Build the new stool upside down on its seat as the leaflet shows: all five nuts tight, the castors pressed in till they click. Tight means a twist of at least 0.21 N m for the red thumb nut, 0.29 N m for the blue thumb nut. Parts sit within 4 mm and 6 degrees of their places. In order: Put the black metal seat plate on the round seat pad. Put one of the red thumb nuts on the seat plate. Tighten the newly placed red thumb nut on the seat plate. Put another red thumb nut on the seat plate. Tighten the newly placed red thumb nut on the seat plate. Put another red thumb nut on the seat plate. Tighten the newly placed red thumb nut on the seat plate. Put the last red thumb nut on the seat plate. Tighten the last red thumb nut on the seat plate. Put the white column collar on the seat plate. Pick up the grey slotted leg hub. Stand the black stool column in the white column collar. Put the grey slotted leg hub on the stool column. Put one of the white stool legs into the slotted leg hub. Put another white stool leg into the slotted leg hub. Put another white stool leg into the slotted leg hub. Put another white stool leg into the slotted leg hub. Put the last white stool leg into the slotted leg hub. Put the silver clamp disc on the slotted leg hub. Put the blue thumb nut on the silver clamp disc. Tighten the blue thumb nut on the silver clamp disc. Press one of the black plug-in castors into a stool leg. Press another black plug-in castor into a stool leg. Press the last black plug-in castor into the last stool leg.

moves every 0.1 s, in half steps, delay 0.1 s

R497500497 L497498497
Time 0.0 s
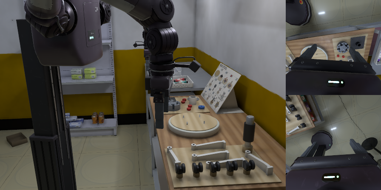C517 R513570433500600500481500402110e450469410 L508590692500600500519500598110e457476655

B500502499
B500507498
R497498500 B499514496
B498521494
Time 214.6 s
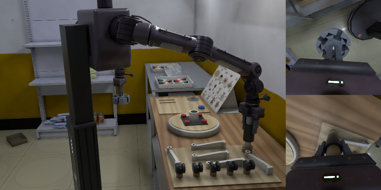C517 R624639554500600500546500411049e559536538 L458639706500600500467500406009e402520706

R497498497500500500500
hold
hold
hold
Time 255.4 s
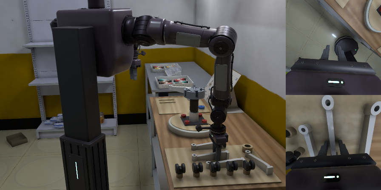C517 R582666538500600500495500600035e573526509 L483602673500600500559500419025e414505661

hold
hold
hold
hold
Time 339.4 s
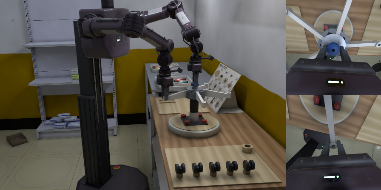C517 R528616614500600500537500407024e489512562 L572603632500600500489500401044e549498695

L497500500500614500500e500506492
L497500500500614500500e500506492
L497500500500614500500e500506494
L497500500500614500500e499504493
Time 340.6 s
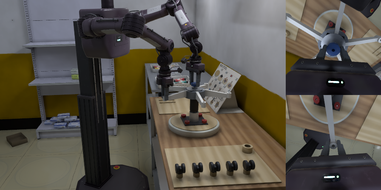C517 R528616614500600500537500407024e489512562 L572603632500600500460500592044e548494692

hold
hold
L497500500500500500500
hold
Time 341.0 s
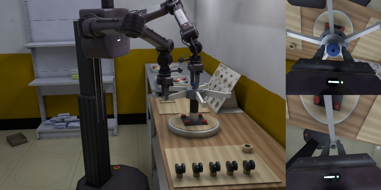C517 R528616614500600500537500407024e489512562 L571603632500600500478500598056e547492691

hold
hold
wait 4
L500500500500452500500
L500500500499406499500
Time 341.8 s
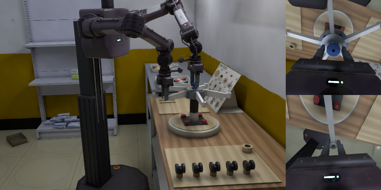C517 R528616614500600500537500407024e489512562 L571603632500600500473500596056e547492691

L501498501499392499500
L500498503500390500500
L497500503500390500500
L499500501500390500500
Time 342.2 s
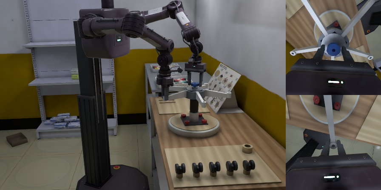C517 R528616614500600500537500407024e489512562 L572603632500600500411500545056e549498695

L499498501500390500500
L499498501500390500500
L496498501500390500500
L496500501500390500500
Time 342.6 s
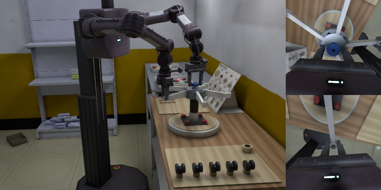C517 R528616614500600500537500407024e489512562 L572603632500600500407500463056e551505698

L499500501500390500500e500514492
L499498501500390500500
L497496500500390500500e499500490
L496500501500390500500e499496493
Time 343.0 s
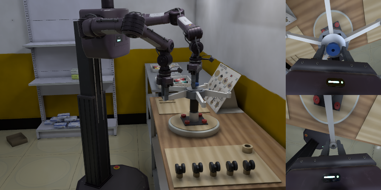C517 R528616614500600500537500407024e489512562 L572603632500600500466500406056e552509699

L497498500500390500500e499502490
L499498501500390500500e499500493
L497498500500390500500e499502490
L496500501500390500500e499500493
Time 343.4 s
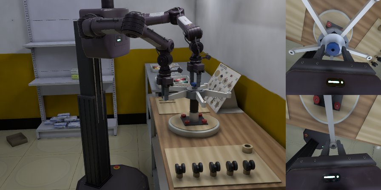C517 R528616614499600500537500407024e489512562 L572603632500600500548500412056e552508699

L499500501500390500500
L499498501500390500500e499504490
L497498503500390500500e499498493
L497498500500390500500e499498493
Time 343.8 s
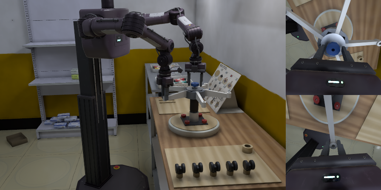C517 R528616614499600500537500407024e489512562 L572603632500600500597500477056e552508699

L497498500500390500500e499502490
L499498501500390500500e499504490
L497498503500390500500e500502497
L497498503500396500460e500504497
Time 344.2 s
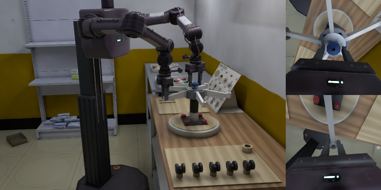C517 R528616614500600500537500407024e489512562 L572603632500600500582500558056e552508698

L499500501500436500460
L497500500499478501460
hold
hold
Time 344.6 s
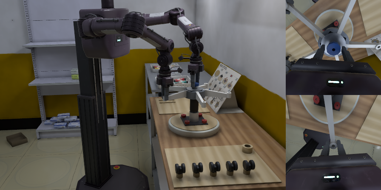C517 R528616614499600500537500407024e489512562 L572603632500600500553500585049e552508699

R499498501 L497498500500502500460
L497498500500502500490
L497498500500500500490
L496498501500500500490
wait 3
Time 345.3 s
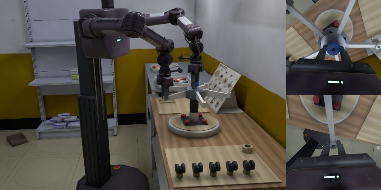C517 R528616614499600500537500407024e489512562 L572603632500600500553500584044e552508699

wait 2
L497498500500546500500
L496498501500594500500e494478483
L496498501501610499500
L496498501501610499500
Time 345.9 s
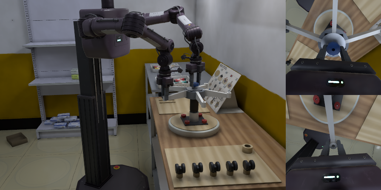C517 R528616614499600500537500407024e489512562 L572603632500600500585500552044e552506698

L497498500500610500500e491474480
L499498501500610500500
L499498501499610499500
L497498500499610499500e496490490
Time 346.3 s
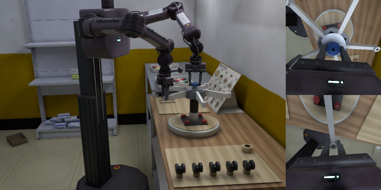C517 R528616614499600500537500407024e489512562 L572603632499600500596501471044e550500695

L499498501499610499500e499500493
L499498501499610499500e500504494
L499498501499610499500e500504494
L499498501499610499500e501508496
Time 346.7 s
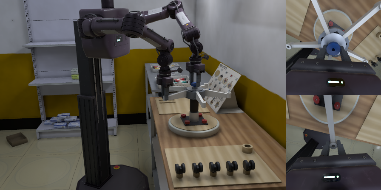C517 R528616614499600500537500407024e489512562 L572603632500600500542500409044e549498695

L499498499499610499500e500504497
L499498499499610499500e500504494
L499498499499612499500e500504497
L499498499497612500500
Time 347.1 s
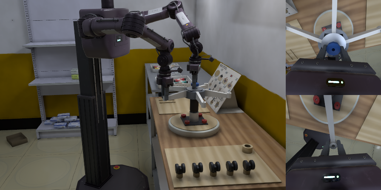C517 R528616614499600500537500407024e489512562 L572603632500600501460501408044e549498694

L499498499499610501500e499500493
L499498499499610501500e501506499
L497498500497610500500e501506499
L496498499497610500500e500502497
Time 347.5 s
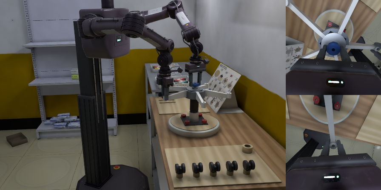C517 R528616614499600500537500407024e489512562 L572603632500600501405500469044e549498694

L496498499499610501500e501508496
L496498499499612501500e501508496
L496498499499612501500e499500493
L494498500499610501500
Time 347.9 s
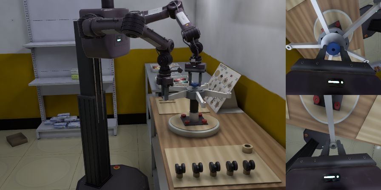C517 R528616614499600500537500407024e489512562 L572603632500600500414500551044e549498694

L494498500500610500500
L494498500500604500512
L496498501500564500500
L496498501500522500500
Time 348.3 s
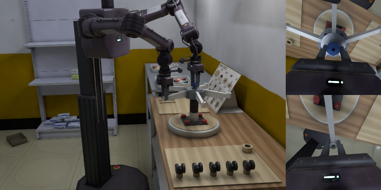C517 R528616614499600500537500407024e489512562 L572603632500600500474500597044e547493692

hold
hold
hold
hold
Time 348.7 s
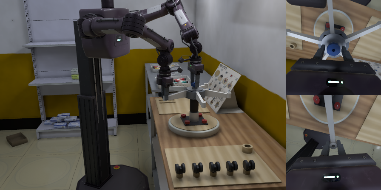C517 R528616614499600500538500407024e489512562 L572603632500600500478500598056e547492692

hold
L499500501500452500500
L499500501499406501500
L499500501499392501500
L500498503500390500500
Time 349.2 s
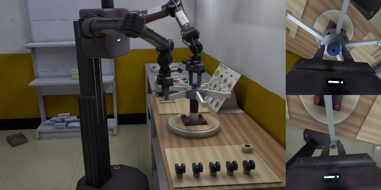C517 R528616614500600500538500407024e489512562 L572603632500600500437500578056e548495693

L499498501500390500500
L496498501500390500500
L496500501500390500500
L499500501500390500500
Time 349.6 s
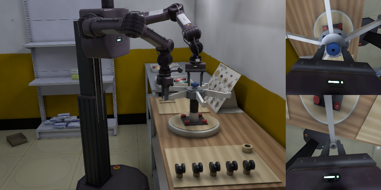C517 R528616614500600500537500407024e489512562 L572603632500600499400500505056e551502697

L497498500500390500500
L497498500500390500500
L497500500500390500500e500510494
L499500501500390500500e499502490
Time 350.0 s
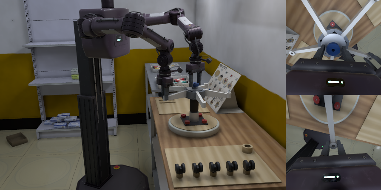C517 R528616614500600500537500407024e489512562 L572603632500600499430500428056e552508699

L497498500500390500500e499498493
L496498501500390500500e499500493
L497498500500390500500e499502490
L499498501500390500500e499500490
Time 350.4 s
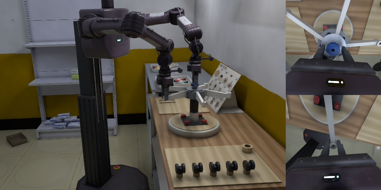C517 R528616614500600500537500407024e489512562 L572603632500600500507500400056e552508699

L497498503500390500500e499504490
L496498501500390500500e499500493
L496498501500390500500e499504490
L499498501500390500500e499502490
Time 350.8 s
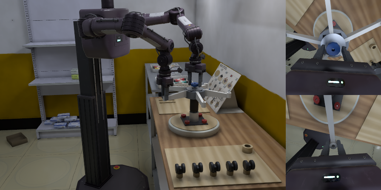C517 R528616614500600500537500407024e489512562 L572603632500600500579500439056e552508699

L499500501500390500500e500506494
L499498501500390500500e500506494
L497498503500390500500e499500493
L497498500500390500500e499500493
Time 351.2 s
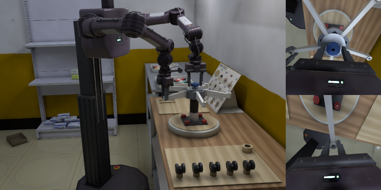C517 R528616614499600500537500407024e489512562 L572603632500600500598500519056e552508698

L497498500500390500500e499500493
L497500500500396500460e500504497
L497498500500436500460
L499498501500478500460
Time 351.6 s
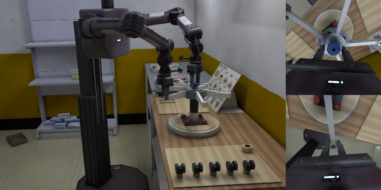C517 R528616614500600500537500407024e489512562 L572603632500600501557500583056e552508698

hold
L497500503500500500460
L496500501500502500490
L496500501500502500490
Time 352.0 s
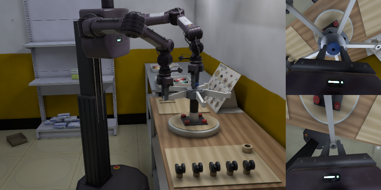C517 R528616614499600500537500407024e489512562 L572603632500600501553500585044e552508698

L497500500500500500490
hold
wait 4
L496500501499548501500
L496500501499594501500e496480490
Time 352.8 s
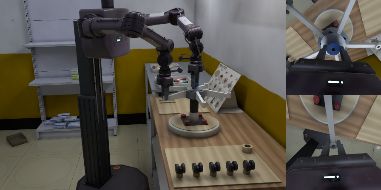C517 R528616614499600500537500407024e489512562 L572603632500600501557500582044e552508698

L496500501499608501500
L496500501500610500500
L496500501500610500500e491472483
L496500501500610500500
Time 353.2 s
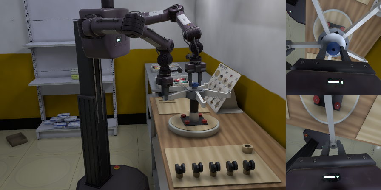C517 R528616614499600500537500407024e489512562 L572603632500600500599500513044e551503697

L496500501500610500500
L499500501501610501500e496494487
L499500501501610501500e499504490
L497500503500610500500e500504494
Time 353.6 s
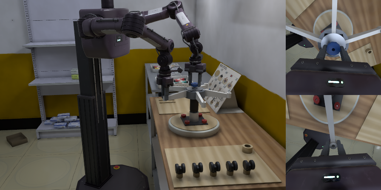C517 R528616614500600500537500407024e489512562 L572603632500600500576500434044e550498695

L497500503500612500500e499500493
L499500501500610500500e500506492
L499500501500610500500e500508492
L499500501500610500500e499502493
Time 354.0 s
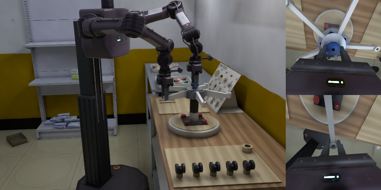C517 R528616614500600500537500407024e489512562 L572603632500600500501500400044e550498695

L499500501500610500500e500506494
L499500501501610499500e500506492
L499500501500612500500e499502490
L499500501500612500500e499502493
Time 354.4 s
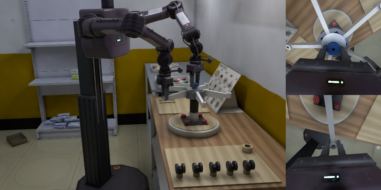C517 R528616614499600500537500407024e489512562 L572603632500600500426500433044e549498695

L497500500499610499500e500504494
L497500500499610499500e500504494
L499500499499610499500e500506494
L499500499499610499500e500506494
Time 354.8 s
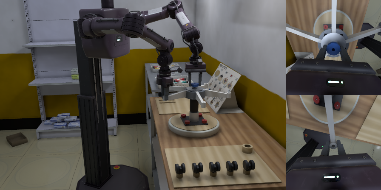C517 R528616614499600500537500407024e489512562 L572603632500600500401500511044e549498695

L499500499499612499500e499500493
L499500499499612499500
L496500499499610499500
L496500499499602499512
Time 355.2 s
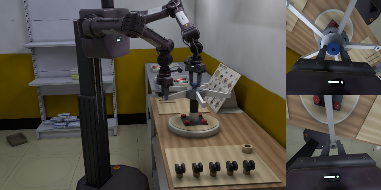C517 R528616614499600500537500407024e489512562 L572603632500600500443500582044e549496694

L496500499500564500500
L496500499500522500500
hold
L499498501497500500500
